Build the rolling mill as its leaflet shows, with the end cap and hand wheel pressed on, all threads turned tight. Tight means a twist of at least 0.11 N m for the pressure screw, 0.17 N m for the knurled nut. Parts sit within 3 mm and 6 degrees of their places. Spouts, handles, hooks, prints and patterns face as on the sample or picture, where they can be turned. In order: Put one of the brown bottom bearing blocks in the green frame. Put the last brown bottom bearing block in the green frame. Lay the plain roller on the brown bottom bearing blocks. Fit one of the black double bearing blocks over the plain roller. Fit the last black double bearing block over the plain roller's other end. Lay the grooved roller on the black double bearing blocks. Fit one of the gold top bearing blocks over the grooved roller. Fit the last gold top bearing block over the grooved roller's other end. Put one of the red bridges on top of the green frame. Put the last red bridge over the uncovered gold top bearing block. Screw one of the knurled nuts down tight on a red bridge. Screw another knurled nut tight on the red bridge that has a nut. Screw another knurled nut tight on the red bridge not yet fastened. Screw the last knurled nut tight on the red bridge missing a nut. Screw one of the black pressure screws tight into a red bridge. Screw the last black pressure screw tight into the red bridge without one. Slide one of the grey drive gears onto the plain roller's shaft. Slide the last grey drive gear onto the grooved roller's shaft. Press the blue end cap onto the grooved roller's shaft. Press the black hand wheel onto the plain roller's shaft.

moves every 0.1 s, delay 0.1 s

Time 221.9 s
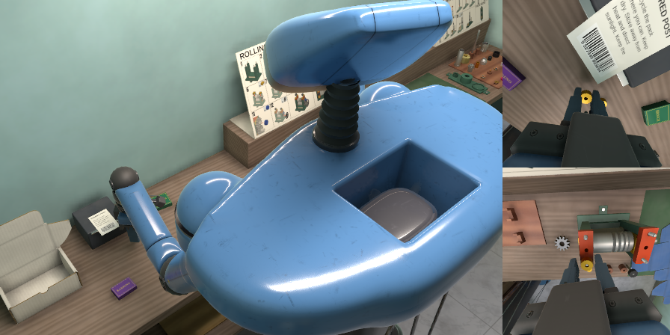C542 R579770617500600500559500580031e572730539 L412796503500600500506500600019e455754438

R500499500500449500500
R500500500500449500500
R500500500500449500500
R500499500500449500500
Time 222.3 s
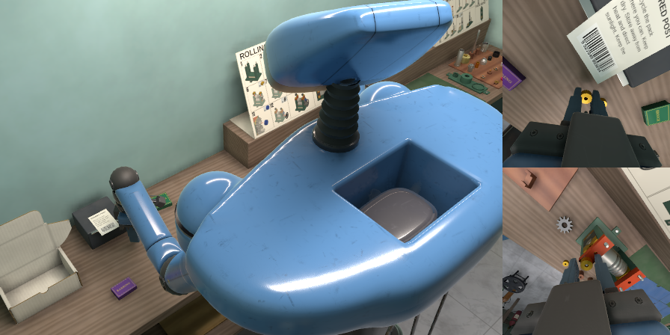C542 R580770617500600500485500599031e573730539 L412796503500600500506500600019e455754438

R500499500500448500500
R500500499500448500500
R500500499500449500500
R500499500500461500500
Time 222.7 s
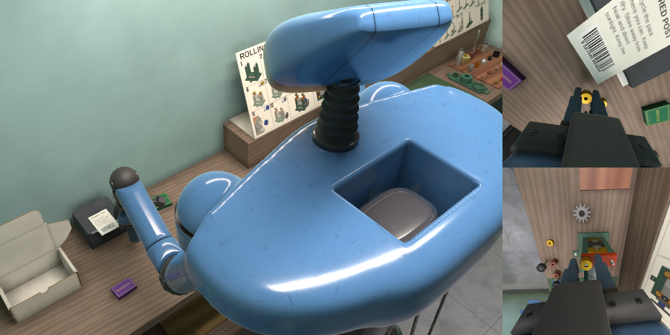C542 R580770617500600500419500559031e573731539 L412796503500600500506500600019e455754438

R500499500500482500500
R500500500500495500500
hold
hold
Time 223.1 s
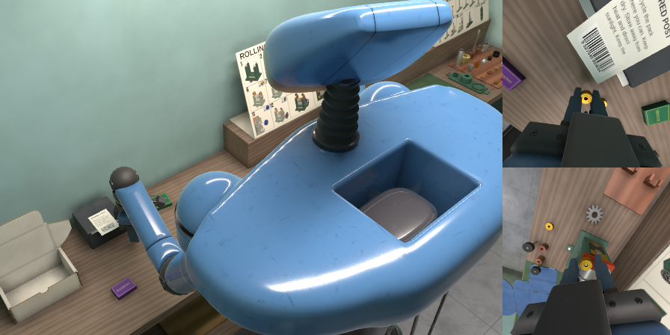C542 R579770617500600500403500526031e572730539 L412796503500600500506500600019e455754438

R500499500500501500493
hold
hold
hold
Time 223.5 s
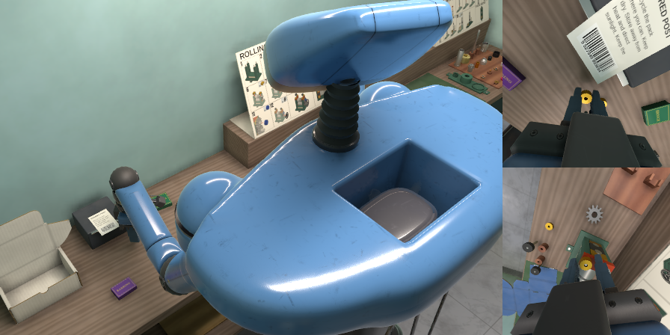C542 R579770617500600500404500527031e572730540 L412796503500600500506500600019e455754438

hold
R500500499500500500493
hold
R500499499500500500493
